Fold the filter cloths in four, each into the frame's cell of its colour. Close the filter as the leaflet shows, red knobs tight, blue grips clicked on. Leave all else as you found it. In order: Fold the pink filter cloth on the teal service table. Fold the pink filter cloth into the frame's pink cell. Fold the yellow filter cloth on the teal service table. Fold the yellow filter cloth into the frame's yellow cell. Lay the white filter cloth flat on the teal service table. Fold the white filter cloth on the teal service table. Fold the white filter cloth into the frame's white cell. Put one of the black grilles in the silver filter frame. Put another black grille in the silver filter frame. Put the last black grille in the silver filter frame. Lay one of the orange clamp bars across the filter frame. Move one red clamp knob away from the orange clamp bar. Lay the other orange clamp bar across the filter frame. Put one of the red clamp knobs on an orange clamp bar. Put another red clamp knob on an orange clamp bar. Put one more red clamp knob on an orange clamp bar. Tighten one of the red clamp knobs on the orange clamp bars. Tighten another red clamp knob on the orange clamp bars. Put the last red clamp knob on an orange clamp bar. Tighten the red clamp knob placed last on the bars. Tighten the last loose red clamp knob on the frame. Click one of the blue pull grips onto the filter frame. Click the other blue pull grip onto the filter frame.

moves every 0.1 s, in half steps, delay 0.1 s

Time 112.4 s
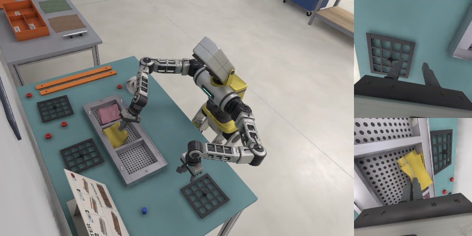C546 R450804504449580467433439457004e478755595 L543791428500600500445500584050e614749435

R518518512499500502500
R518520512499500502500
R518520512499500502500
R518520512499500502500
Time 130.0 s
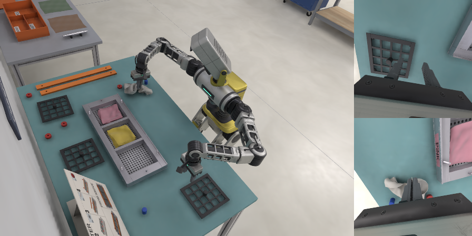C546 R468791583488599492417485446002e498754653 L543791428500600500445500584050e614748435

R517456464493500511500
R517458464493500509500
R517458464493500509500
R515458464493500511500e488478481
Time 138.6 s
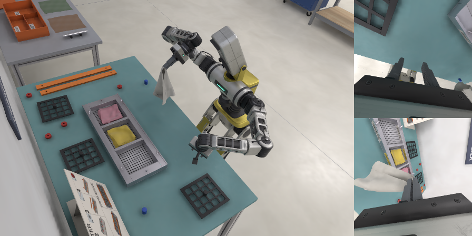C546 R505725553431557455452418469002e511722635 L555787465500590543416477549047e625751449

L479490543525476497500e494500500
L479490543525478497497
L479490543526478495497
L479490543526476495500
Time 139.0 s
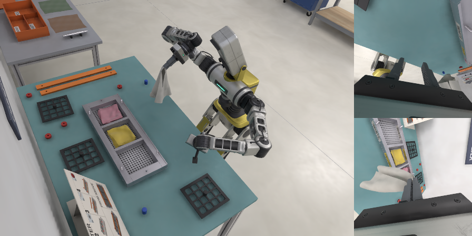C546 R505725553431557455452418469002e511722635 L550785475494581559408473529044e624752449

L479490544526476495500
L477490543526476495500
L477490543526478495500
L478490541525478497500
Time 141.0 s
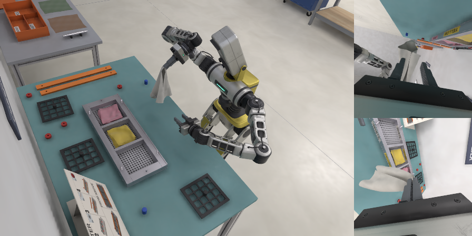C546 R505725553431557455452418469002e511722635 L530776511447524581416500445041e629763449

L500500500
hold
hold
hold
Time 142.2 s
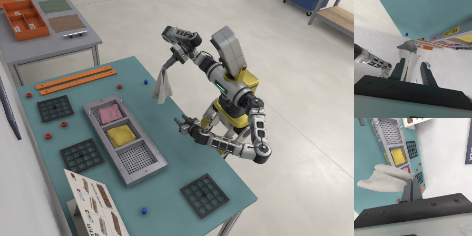C546 R505725553431557455452418469002e511723635 L530776511447524581416500445041e629763449

hold
hold
hold
hold
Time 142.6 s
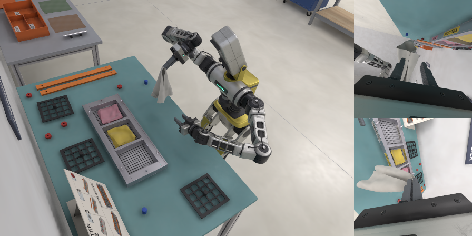C546 R505725553431557455452418469002e511723635 L530776512447524581416500445041e629763449

hold
hold
hold
hold
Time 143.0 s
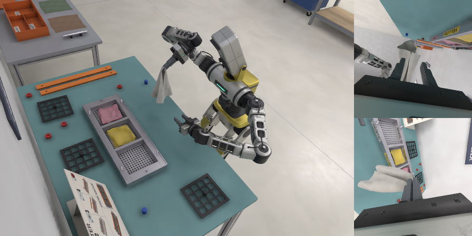C546 R505725553431557455452418469002e511722635 L530776512447524581416500445041e629763449

hold
hold
hold
hold
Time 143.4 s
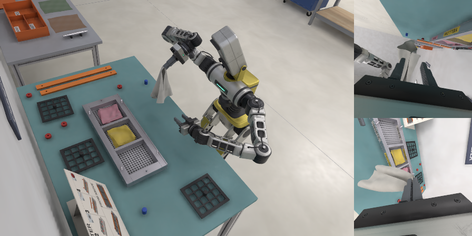C546 R505725553431557455452418469002e511722635 L530776511447524581416500445041e629763449

hold
hold
hold
hold
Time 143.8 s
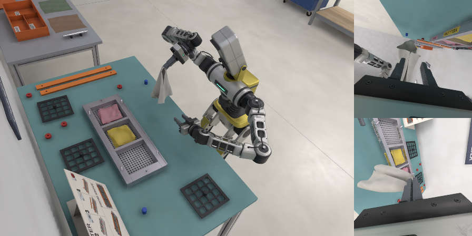C546 R505725553431557455452418469002e511722635 L530776511447524581416500445041e629763449

hold
hold
hold
hold
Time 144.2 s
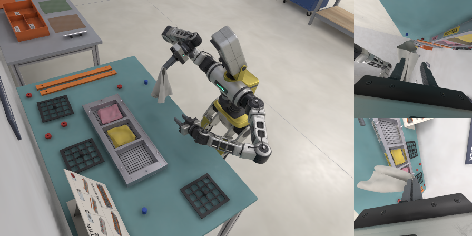C546 R505725553431557455452418469002e511722635 L530776511447524581416500445041e629763449

hold
hold
hold
hold
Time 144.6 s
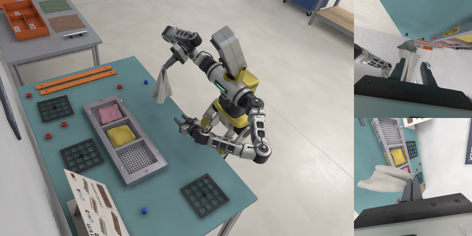C546 R505725553431557455452418469002e511722635 L530776511447524581416500445041e629763449

hold
hold
hold
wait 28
L499498515500504500500
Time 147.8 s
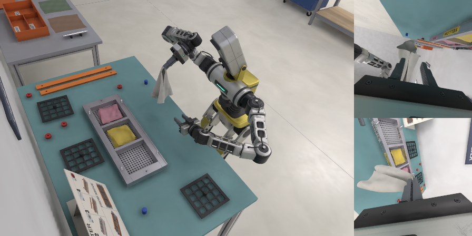C546 R505725553431557455452418469002e511722635 L530776511447524581416500445041e629763449

L499496530500508500500
L496494544500510500500
L496494550500512500503
L495494554500514500500
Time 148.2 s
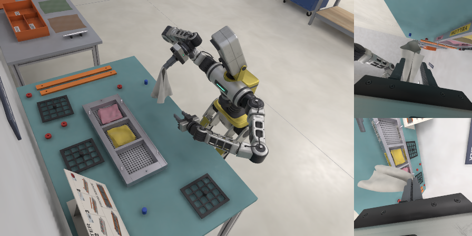C546 R505725553431557455452418469002e511722635 L529775520453524585413500452041e623763449

L493496553502514501500e454496508
L490496550502514501500
L489498547500514500500
L485498546500514500500
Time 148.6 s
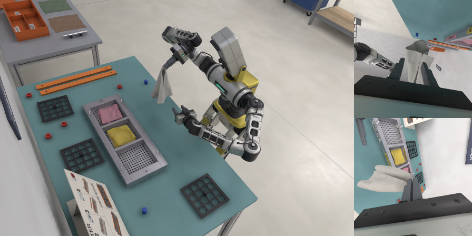C546 R505725553431558455452418469002e511723635 L527774531462524590408500461044e613762451

L480500546500514500500
L477504543
L474506541
L474508541
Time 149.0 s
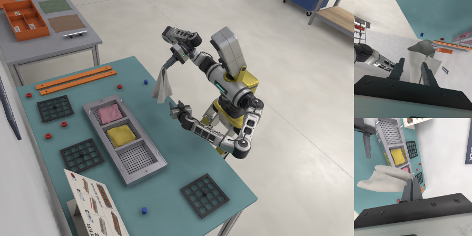C546 R505725553431557455452418469002e511723635 L522774541468524592405500467044e603763455

L474510540
L480510531
L486506520
L491504507
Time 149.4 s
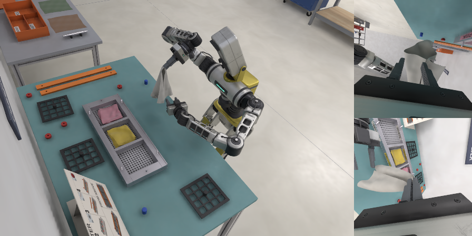C546 R505725553431557455452418469002e511723635 L518776547468524592406500467044e596764458

L494502500
L493500497
L491500496
L491500495
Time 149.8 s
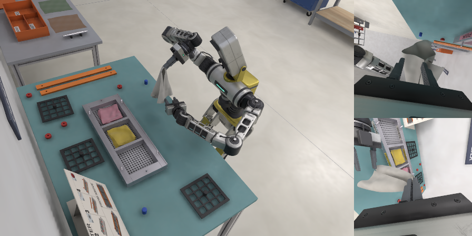C546 R505725553431557455452418469002e511723635 L516777547468524592406500467044e595764459

L491500495
L491498496
L491498496
L493500497
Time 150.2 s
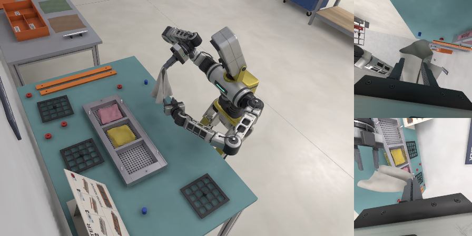C546 R505725553431557455452418469002e511723635 L514776546468524592406500467044e594764460

L496500499
L498500499
hold
hold
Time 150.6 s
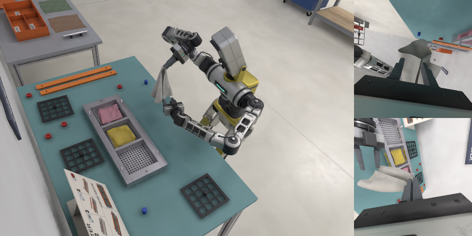C546 R505725553431557455452418469002e511723635 L513776546468524592406500467044e594764460

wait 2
L499500504
L496502509
L492502514
L492502516
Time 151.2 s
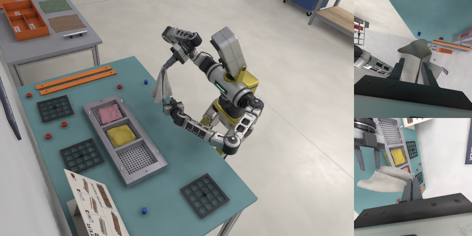C546 R505725553431557455452418469002e511723635 L513777547468524592406500467044e592764461

L494502517
L493502519
L493502519
L494504517
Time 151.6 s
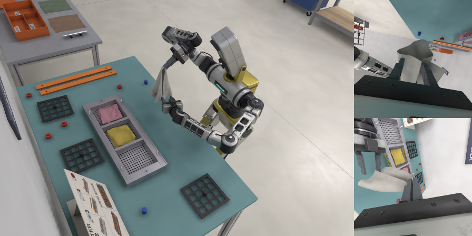C546 R505725553431557455452418469002e511723635 L511777551468524592406500467044e590764463

L495502513
L495502507
L499500504
L499500502
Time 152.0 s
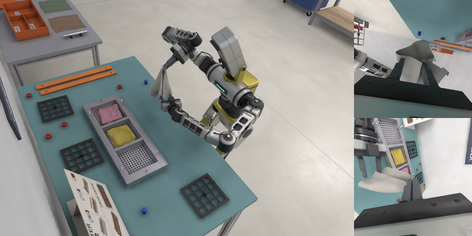C546 R505725553431557455452418469002e511723635 L510777553468524592406500467044e588765464

hold
hold
hold
hold
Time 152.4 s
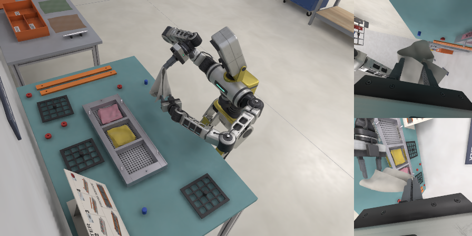C546 R505725553431557455452418469002e511723635 L510777554468524592406500467044e588765464

hold
hold
L500500500500500500492
L498500499500500500483
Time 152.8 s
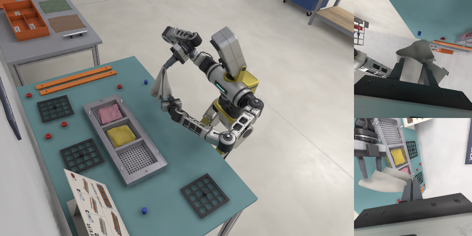C546 R505725553431557455452418469002e511723635 L510777554468524592406500467041e588765464

L496500499
L496500499500500500491
hold
L498500499500500500492
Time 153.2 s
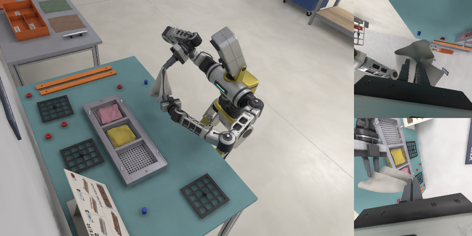C546 R505725553431557455452418469002e511723635 L509777553468524592406500467018e588765464

L498500499
L498500499500500500490
L498500499
L496500499
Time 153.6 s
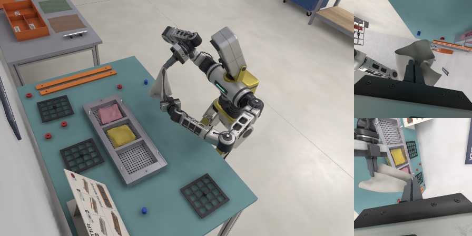C546 R505725553431557455452418469002e511723635 L509777553468524592406500467002e588765464

hold
hold
hold
hold
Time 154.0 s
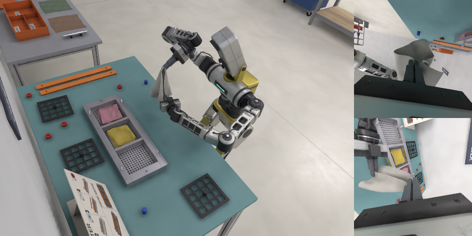C546 R505725553431557455452418469002e511723635 L509777553468524592406500467002e587765465

hold
hold
hold
hold
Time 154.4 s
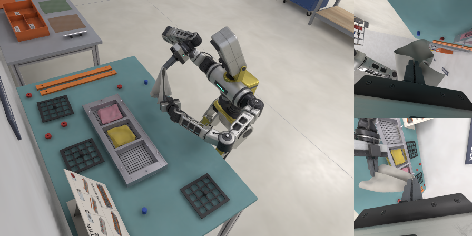C546 R505725553431557455452418469002e511723635 L509777553468524592406500467002e587765465

hold
hold
hold
hold
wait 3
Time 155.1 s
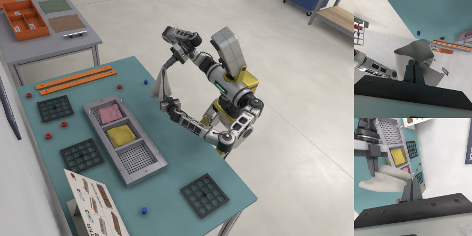C546 R505725553431557455452418469002e511723635 L509777553468524592406500467002e587765465

R498502506497504492500 L507494494498500499500
R496504511490506486500 L512490485494498498500
R494506517487510478500 L517484478493496497500
R493508519485512473500 L520482475491494496500
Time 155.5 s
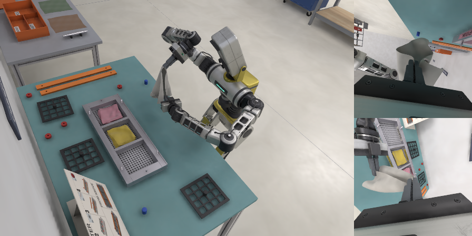C546 R504726555435561455443422476002e510725637 L511775550467527590406500465002e590761462

R493508519483512472500 L521480474489494496500
R492508521481512471500 L521480474489494494500
R492508521483514470500 L521480474489496494500
R495508519483514470500 L520480475489496496500
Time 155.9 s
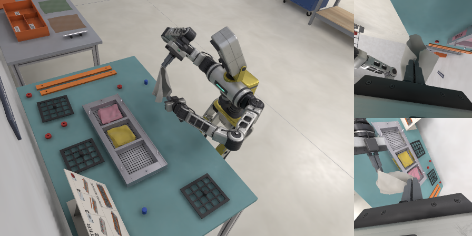C546 R503728559445568452425434492002e510729642 L515771545464535586408501461002e596752459

R496508516483512472500 L519482477489494496500
R496510516483512472500 L517482478489494496500
R496510516483512470500 L516484480489496494500e522456498
R496508516483512470500 L516484480489494494500e524458498
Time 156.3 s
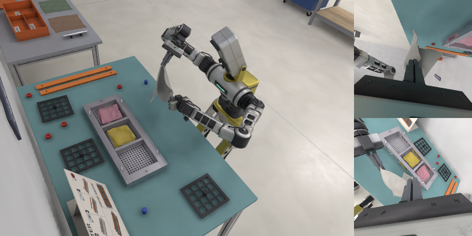C546 R502730563456573448413452507002e510734647 L519767540462544582409501458002e602744457

R498508512483512470500 L515484484489494496500e521462501
R498508510483514472500 L514484486489494496500
R498508512485516471500 L511484489491494496500
R500510513489518472500 L512486492493496497500
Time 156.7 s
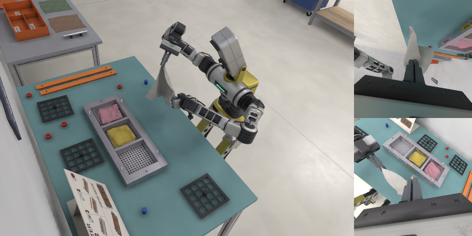C546 R502732565466575443406474521002e511738651 L522764537460551576412500453002e606736458

R500510513494522472500 L511486493494496498500
R500510511495522473500e505500510 L509484493496496499500
R500510511495522473500 L509484493496496499500
R500510511494522472500 L509486493496496499500
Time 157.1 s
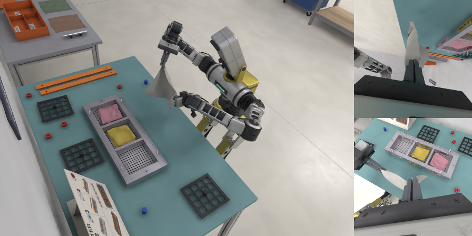C546 R502734568473578444407494537002e512738653 L524760535459554573413500451002e609732458

R500512511494522472500 L509486493496496499500
R500512511495522473500 L508486495496496499500
R500512511495522473500 L510486495496496499500
R500512511494522472500 L510486495496494499500
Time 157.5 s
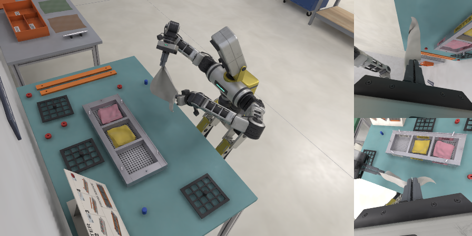C546 R502736570480581444416515552002e512740655 L526757534457557570414499448002e612729458

R502512511494522472500 L510486495
R502512511494522472500 L510486495496496499500
R501512509495522473500 L508486495496496499500
R503512510495522473500 L508488497496496499500
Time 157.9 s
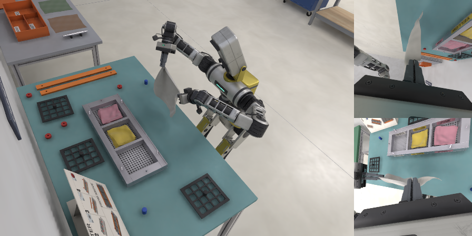C546 R502739573488581443431534563002e513742657 L529754533455559567416498446002e615726459

R503512510495522473500 L508490497496496499500
R503512508493522472500 L510488497496494499500
R502512507494522472500 L510488497496494499500
R503512508495522473500 L510488497496496499500
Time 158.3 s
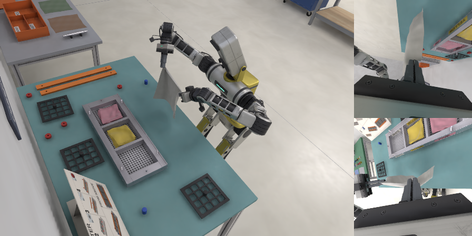C546 R503742574496580441451550571002e515745660 L530752532453561564418497443002e618723460

R503514508495522473500 L508490497496496499500
R503514508494522472500 L508490497496496499500
R503512508493520474500 L509490499496496499500
R504512506495520473500 L509490499496496499500
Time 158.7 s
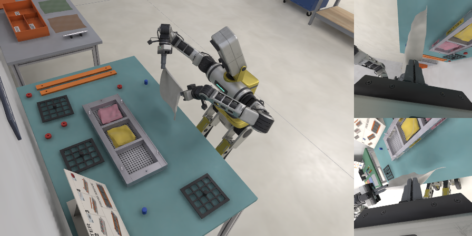C546 R504745575502578437475561575002e517748664 L532750532452563561420497440002e620720461

R505514504495522473500 L507490498496496499500
R504514506495522474500 L506492500496496499500
R504510506495516479500 L506494500496496499500
R503506503499510487500 L504496500
